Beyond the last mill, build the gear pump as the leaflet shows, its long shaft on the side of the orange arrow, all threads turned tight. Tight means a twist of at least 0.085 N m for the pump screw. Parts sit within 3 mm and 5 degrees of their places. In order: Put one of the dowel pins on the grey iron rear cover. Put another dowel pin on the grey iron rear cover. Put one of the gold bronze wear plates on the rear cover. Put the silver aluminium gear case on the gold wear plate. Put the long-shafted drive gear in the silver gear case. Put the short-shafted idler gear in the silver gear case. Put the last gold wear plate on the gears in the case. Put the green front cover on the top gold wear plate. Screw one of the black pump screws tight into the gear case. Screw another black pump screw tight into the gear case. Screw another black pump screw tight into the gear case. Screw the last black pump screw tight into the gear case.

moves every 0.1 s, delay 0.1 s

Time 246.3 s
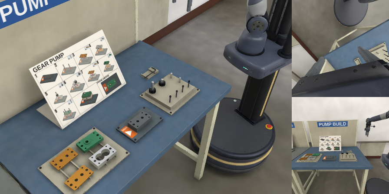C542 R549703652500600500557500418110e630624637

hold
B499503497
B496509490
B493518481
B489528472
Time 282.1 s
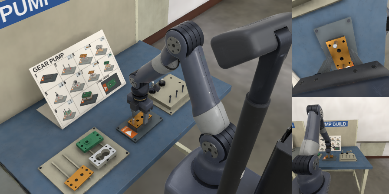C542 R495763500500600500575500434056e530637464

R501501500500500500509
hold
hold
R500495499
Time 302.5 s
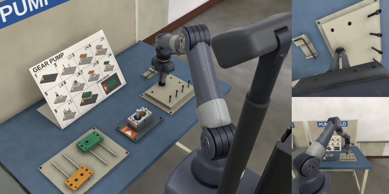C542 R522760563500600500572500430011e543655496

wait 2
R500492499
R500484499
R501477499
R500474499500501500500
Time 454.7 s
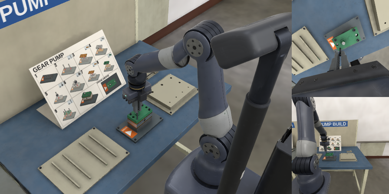C542 R493740490500600500580500560008e541627448

R500517500
R500516500
R501513500
R501511500
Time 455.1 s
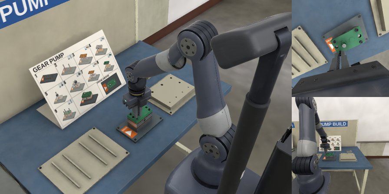C542 R493748490500600500580500560008e537629451

R501509500
hold
R500500500
R500500500
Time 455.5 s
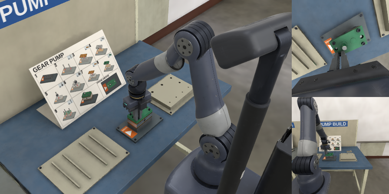C542 R493751490501600500580500560008e535630453

hold
R500500500500504500500
R500500500500523500500
R500500500500543501500
R500500500500553500500
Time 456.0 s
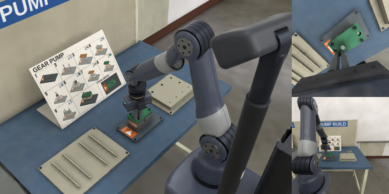C542 R493751490500600499591500541008e535630453

R500500500500556500500
R500500500501557500500
R500500500501557500500
R500500500500556500500
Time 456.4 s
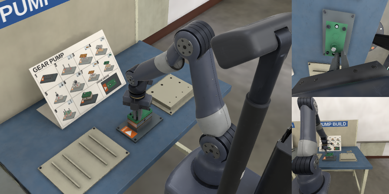C542 R493751490500600500591500459008e535630453

R500500500500555500500
R500500500501556500500
R500500500501556500500
R500500500500555501500
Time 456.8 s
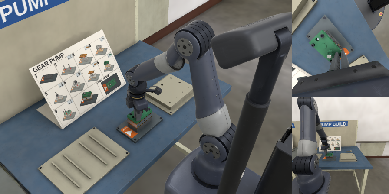C542 R493751490500600500521500402008e535630453

R500500500500555501500
R500500500501556500500
R500500500500555500500
R500500501500556501500
